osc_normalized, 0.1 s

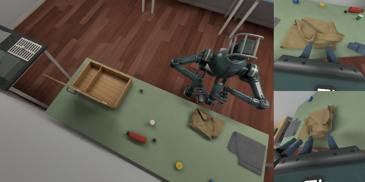R 478 -97 899, 78 43 -46, 27 -89 -37, 44. L 476 34 898, 85 -17 -49, -23 -97 -6, 45. Base. Camera 1166 -438 2235, -36 -19 -91, -43 90 -1

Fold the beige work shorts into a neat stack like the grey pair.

[0.025, -0.004, 0.015, -0.032, 0.007, 0.031, 0.20, 0.015, 0.005, 0.010, -0.052, 0.055, 0.054, 0.15, 0.000, 0.000, 0.000]
